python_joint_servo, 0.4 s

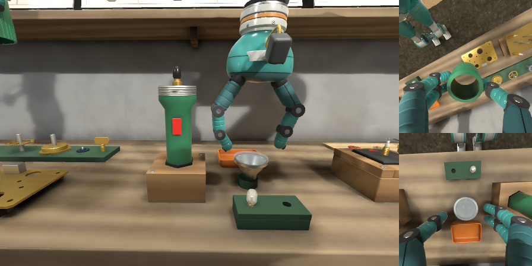R joints 118 57 -81 112 99 -84 -9, 456 -84 78, 0 1 -100, 1 100 1, 67, tips 0 -42 145, 12 41 146, -12 42 147. L joints 151 89 -96 118 -58 95 118, 402 239 248, 0 0 -100, 52 85 0, 51, tips 0 35 145, 12 -33 147, -12 -33 146. Torso joints 380. Base. Head 0 14. Camera 188 0 154, 97 0 -24, 0 -100 0
right.servo_j([2.059, 0.999, -1.407, 1.949, 1.719, -1.460, -0.163])
right.gripper.move(0.067)
right.move_thumb(0.000, -0.042, 0.145)
right.move_index(0.012, 0.041, 0.146)
right.move_middle(-0.012, 0.042, 0.147)
left.servo_j([2.633, 1.546, -1.671, 2.066, -1.014, 1.664, 2.062])
left.gripper.move(0.051)
left.move_thumb(0.000, 0.035, 0.145)
left.move_index(0.012, -0.033, 0.147)
left.move_middle(-0.012, -0.033, 0.146)
torso.move(0.380)
base.move(0.000, 0.000, 0.000)
head.move(-0.001, 0.244)

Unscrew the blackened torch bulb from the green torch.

right.servo_j([2.123, 1.015, -1.394, 1.939, 1.784, -1.495, 0.153])
right.gripper.move(0.043)
right.move_thumb(0.000, -0.030, 0.145)
right.move_index(0.012, 0.029, 0.146)
right.move_middle(-0.012, 0.029, 0.147)
left.gripper.move(0.036)
left.move_thumb(0.000, 0.012, 0.140)
left.move_index(0.012, -0.016, 0.143)
left.move_middle(-0.012, -0.016, 0.143)
